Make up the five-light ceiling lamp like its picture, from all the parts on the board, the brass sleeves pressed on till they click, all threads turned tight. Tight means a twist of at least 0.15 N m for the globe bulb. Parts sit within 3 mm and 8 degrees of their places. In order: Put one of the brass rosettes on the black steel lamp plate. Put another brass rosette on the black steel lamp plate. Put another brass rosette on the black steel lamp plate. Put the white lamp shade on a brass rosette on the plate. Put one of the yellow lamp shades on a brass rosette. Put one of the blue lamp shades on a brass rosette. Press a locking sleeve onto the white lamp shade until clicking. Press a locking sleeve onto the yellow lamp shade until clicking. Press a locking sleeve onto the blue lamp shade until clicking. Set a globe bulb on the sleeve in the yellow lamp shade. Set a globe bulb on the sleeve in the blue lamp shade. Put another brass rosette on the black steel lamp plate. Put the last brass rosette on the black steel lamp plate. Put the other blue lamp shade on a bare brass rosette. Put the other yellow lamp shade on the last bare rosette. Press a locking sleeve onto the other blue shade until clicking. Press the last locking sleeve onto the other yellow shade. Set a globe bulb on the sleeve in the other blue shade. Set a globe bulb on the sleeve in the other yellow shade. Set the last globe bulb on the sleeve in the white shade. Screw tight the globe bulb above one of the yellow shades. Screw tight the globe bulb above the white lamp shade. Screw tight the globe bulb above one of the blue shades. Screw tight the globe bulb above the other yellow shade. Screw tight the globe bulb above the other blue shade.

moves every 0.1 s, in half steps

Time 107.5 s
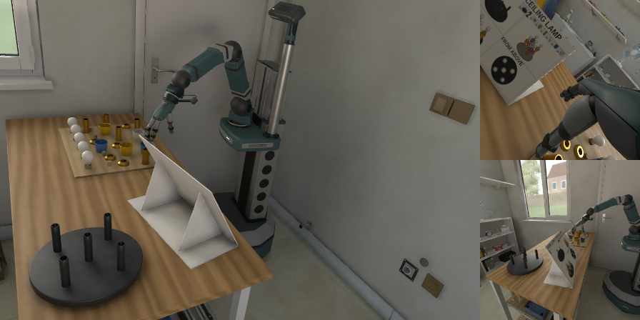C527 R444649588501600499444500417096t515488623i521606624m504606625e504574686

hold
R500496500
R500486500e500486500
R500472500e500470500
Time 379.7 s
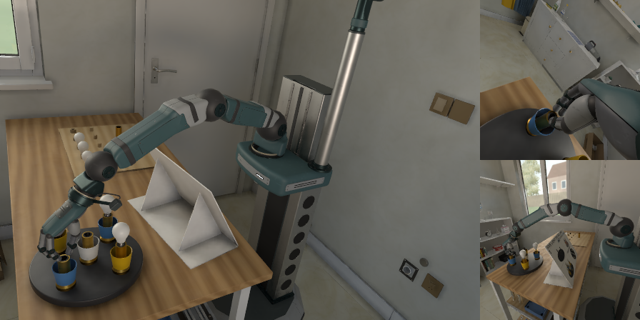C527 R415664425500600500430500429013t515533624i521560625m504562626e492584508

Rm500499499
Rt500499500
R500498500
Rt500488500i500512500m500512500
hold
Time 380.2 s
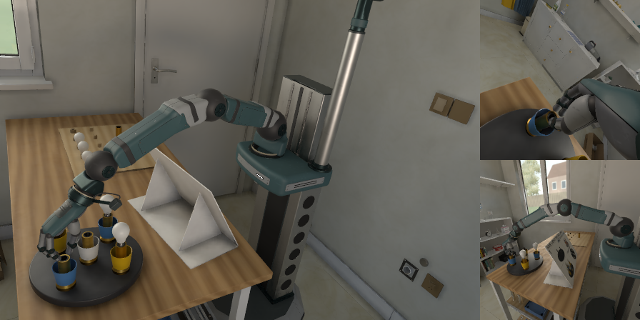C527 R415664425500600500430500429017t515531624i521563626m504563625e492584508

hold
hold
hold
hold
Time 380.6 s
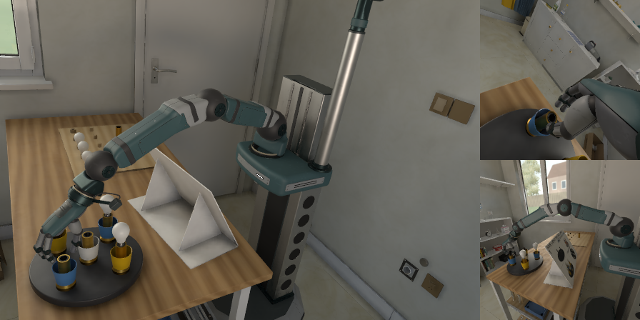C527 R415664425500600500430500429036t515522624i521572625m504573625e492584508

R500506500
R500518500
R500528500
R500530500
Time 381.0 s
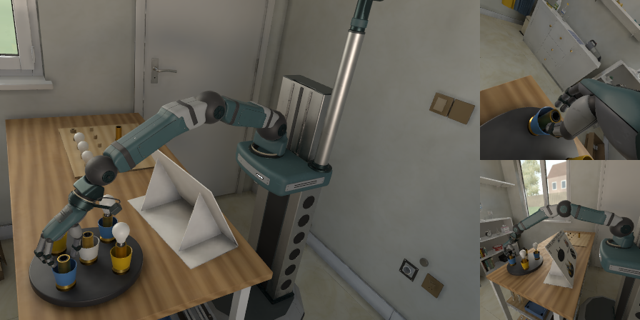C527 R415667425500600500430500429036t515522624i521572625m504573625e492586507

R500522500
hold
hold
hold
Rt500506500i500495500m500495500
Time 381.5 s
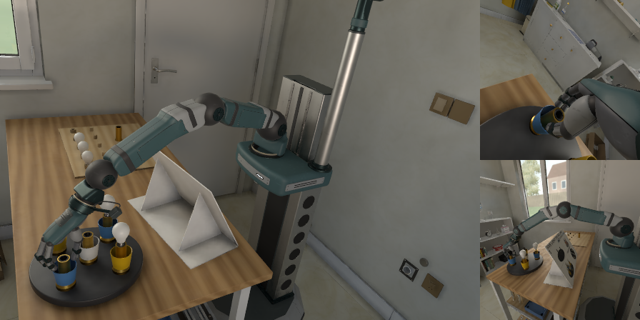C527 R415670425500600500430500429036t515522624i521572625m504573625e491587507

hold
Ri500495500m500495500
Rt500499500i500495500m500495500
Rt500499500i500495500m500495500
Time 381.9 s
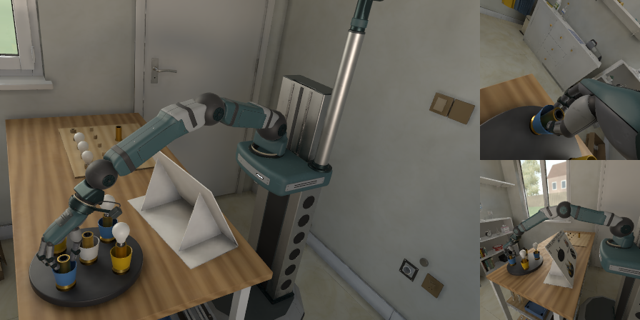C527 R415670425500600500430500429026t515525624i521566626m504566626e492587507

R500502500i500495500m500494500
Ri500499500m500494500
Rt500504499i500497499m500499499
Rt501509498i499494498m501498498
Rt501513497i499491497m501497498
Rt501511498i499492498
hold
R500496502
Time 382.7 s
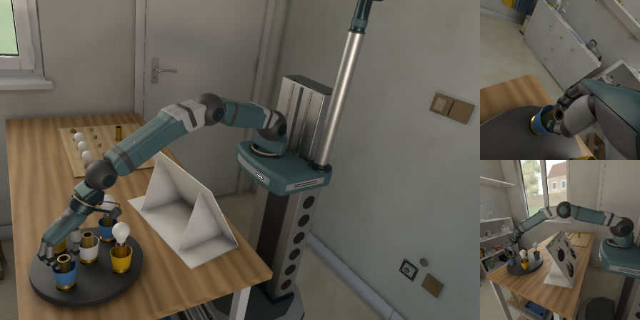C527 R415670425500600500430500429022t515527624i521564626m504564625e491587507

R500490500
R500488500
Rt500511497i500491497m500495498
Ri500490497
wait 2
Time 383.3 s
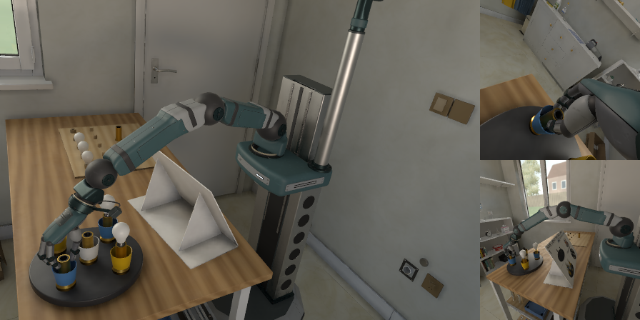C527 R415669425500600500430500429022t516526624i522563626m504563625e492587507

Rt500506499i499495499m500498499
Rt500501500i500501500m500501500
Rt500498500i500502500m500503500
Rt500496500i500504500m500505500
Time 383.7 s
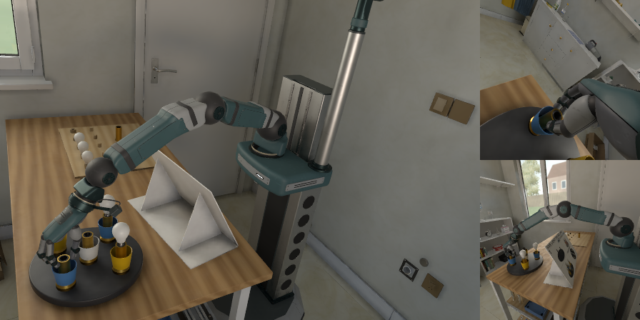C527 R415668425500600500430500429026t516525625i522565626m504565626e492586507

Rt500490500i500512500m500511500
Ri500510500
Rt500496500
hold
Rt500502500
